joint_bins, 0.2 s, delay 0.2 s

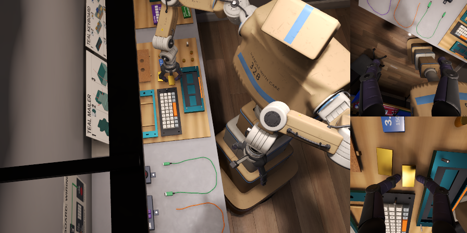R joints 65 66 -113 101 -47 -17 -34, 251 -437 24, -1 0 -100, -90 43 1, 34, tips 0 -25 146, 0 25 147. L joints 142 22 -112 99 -84 47 -110, 353 207 472, 0 0 -100, 0 -100 0, 126, tips 0 75 146, 0 -74 147. Torso joints 623. Base. Camera 721 395 1633, -21 -37 -91, -83 56 -3

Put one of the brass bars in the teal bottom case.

128 128 128 128 128 128 128 6 128 137 124 128 114 122 128 128 128 128 128 128 128 255 128 128 128 128 128 128 128 128 128 128
